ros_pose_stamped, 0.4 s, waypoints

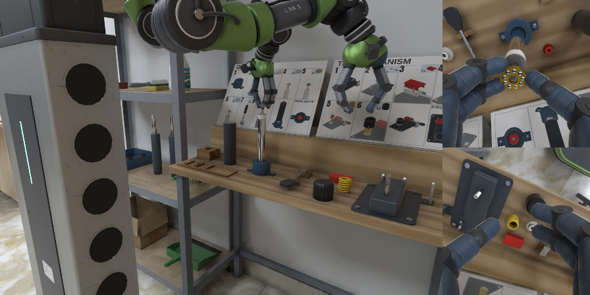R 372 -401 264, 0 0 -100, -50 86 0, 30, tips 0 -24 145, 12 23 147, -12 23 147. L 494 -71 243, -1 -3 -100, 40 92 -3, 17, tips 0 17 144, 12 -17 146, -12 -18 146. Base. Camera -339 -568 337, 75 61 -24, 63 -78 -1
right_pose: {position: {x: 0.3718, y: -0.4006, z: 0.2638}, orientation: {x: 0.260, y: -0.966, z: 0.000, w: 0.002}}
right_gripper: {position: 0.0295}
right_thumb: {thumb_x: 0.0000, thumb_y: -0.0241, thumb_z: 0.1452}
right_index: {index_x: 0.0115, index_y: 0.0226, index_z: 0.1467}
right_middle: {middle_x: -0.0115, middle_y: 0.0225, middle_z: 0.1467}
left_pose: {position: {x: 0.4941, y: -0.0712, z: 0.2427}, orientation: {x: -0.204, y: -0.979, z: 0.016, w: 0.002}}
left_gripper: {position: 0.0166}
left_thumb: {thumb_x: 0.0000, thumb_y: 0.0166, thumb_z: 0.1445}
left_index: {index_x: 0.0115, index_y: -0.0167, index_z: 0.1461}
left_middle: {middle_x: -0.0115, middle_y: -0.0176, middle_z: 0.1459}
base: {forward: 0.0000, left: 0.0000, turn_left: 0.000}

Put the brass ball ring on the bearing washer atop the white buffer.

right_pose: {position: {x: 0.3719, y: -0.4006, z: 0.2637}, orientation: {x: 0.260, y: -0.966, z: 0.000, w: 0.002}}
right_gripper: {position: 0.0301}
right_thumb: {thumb_x: 0.0000, thumb_y: -0.0243, thumb_z: 0.1452}
right_index: {index_x: 0.0115, index_y: 0.0229, index_z: 0.1468}
right_middle: {middle_x: -0.0115, middle_y: 0.0229, middle_z: 0.1468}
left_pose: {position: {x: 0.4950, y: -0.0714, z: 0.2301}, orientation: {x: -0.203, y: -0.979, z: 0.016, w: 0.002}}
left_gripper: {position: 0.0019}
left_thumb: {thumb_x: 0.0000, thumb_y: 0.0078, thumb_z: 0.1416}
left_index: {index_x: 0.0115, index_y: -0.0094, index_z: 0.1439}
left_middle: {middle_x: -0.0115, middle_y: -0.0106, middle_z: 0.1437}
base: {forward: 0.0001, left: 0.0000, turn_left: 0.000}
